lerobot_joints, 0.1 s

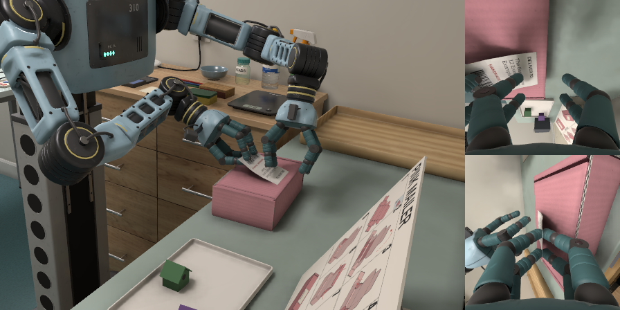R joints 42 17 -86 119 -18 -94 -100, 443 33 905, 88 9 -47, -47 -5 -88, 0, tips 18 -6 130, 19 6 130, -19 5 131, -19 -7 130. L joints 70 27 -72 82 82 -77 -124, 540 35 909, 6 -37 -93, 100 9 3, 57, tips 18 37 131, 19 -37 131, -19 -37 131, -19 37 131. Torso joints 681. Base. Camera 874 -834 1313, -44 81 -39, 87 49 5
{"right_j1.pos": 42.0, "right_j2.pos": 17.1, "right_j3.pos": -85.6, "right_j4.pos": 118.6, "right_j5.pos": -18.4, "right_j6.pos": -94.5, "right_j7.pos": -100.3, "right_grip.pos": 0, "right_thumb_x.pos": 18.4, "right_thumb_y.pos": -6.3, "right_thumb_z.pos": 130.0, "right_index_x.pos": 18.6, "right_index_y.pos": 5.6, "right_index_z.pos": 130.0, "right_middle_x.pos": -18.6, "right_middle_y.pos": 4.8, "right_middle_z.pos": 130.7, "right_ring_x.pos": -18.6, "right_ring_y.pos": -7.0, "right_ring_z.pos": 130.4, "left_j1.pos": 70.2, "left_j2.pos": 27.0, "left_j3.pos": -71.6, "left_j4.pos": 82.4, "left_j5.pos": 81.8, "left_j6.pos": -77.0, "left_j7.pos": -124.1, "left_grip.pos": 51, "left_thumb_x.pos": 18.4, "left_thumb_y.pos": 37.0, "left_thumb_z.pos": 131.0, "left_index_x.pos": 18.6, "left_index_y.pos": -36.7, "left_index_z.pos": 131.2, "left_middle_x.pos": -18.6, "left_middle_y.pos": -36.9, "left_middle_z.pos": 131.1, "left_ring_x.pos": -18.6, "left_ring_y.pos": 37.0, "left_ring_z.pos": 131.1, "t1.pos": 681.1, "forward.pos": 0.0, "left.pos": 0.0, "turn_left.pos": 0.0}

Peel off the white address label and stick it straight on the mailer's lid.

{"right_j1.pos": 42.0, "right_j2.pos": 17.0, "right_j3.pos": -85.6, "right_j4.pos": 118.5, "right_j5.pos": -18.3, "right_j6.pos": -94.4, "right_j7.pos": -100.3, "right_grip.pos": 0, "right_thumb_x.pos": 18.4, "right_thumb_y.pos": 0.3, "right_thumb_z.pos": 126.8, "right_index_x.pos": 18.6, "right_index_y.pos": -4.8, "right_index_z.pos": 124.7, "right_middle_x.pos": -18.6, "right_middle_y.pos": -7.3, "right_middle_z.pos": 124.7, "right_ring_x.pos": -18.6, "right_ring_y.pos": 5.3, "right_ring_z.pos": 124.6, "left_j1.pos": 68.7, "left_j2.pos": 25.6, "left_j3.pos": -72.4, "left_j4.pos": 80.9, "left_j5.pos": 80.3, "left_j6.pos": -74.9, "left_j7.pos": -124.4, "left_grip.pos": 51, "left_thumb_x.pos": 18.4, "left_thumb_y.pos": 37.0, "left_thumb_z.pos": 131.3, "left_index_x.pos": 18.6, "left_index_y.pos": -37.0, "left_index_z.pos": 131.2, "left_middle_x.pos": -18.6, "left_middle_y.pos": -37.2, "left_middle_z.pos": 131.1, "left_ring_x.pos": -18.6, "left_ring_y.pos": 37.3, "left_ring_z.pos": 131.1, "t1.pos": 681.1, "forward.pos": 0.0, "left.pos": 0.0, "turn_left.pos": 0.0}
